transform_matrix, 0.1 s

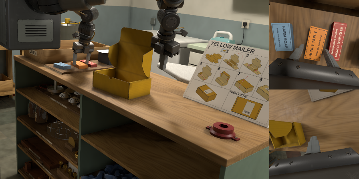R 542 -252 173, 22 25 -94, 18 -96 -22, 0. L 529 426 41, -1 26 -97, 100 -1 -1, 69. Base. Camera -338 -1216 454, 59 76 -29, 80 -59 8
right matrix: 0.959 0.177 0.220 0.542 0.120 -0.960 0.252 -0.252 0.255 -0.215 -0.943 0.173; gripper: 0.000
left matrix: 0.011 1.000 -0.005 0.529 0.966 -0.010 0.259 0.426 0.259 -0.008 -0.966 0.041; gripper: 0.069
base: 0.000 0.000 0.000

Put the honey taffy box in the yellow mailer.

right matrix: 0.959 0.178 0.220 0.541 0.120 -0.960 0.252 -0.252 0.256 -0.215 -0.942 0.173
left matrix: 0.011 1.000 -0.002 0.529 0.966 -0.010 0.259 0.426 0.259 -0.005 -0.966 0.033
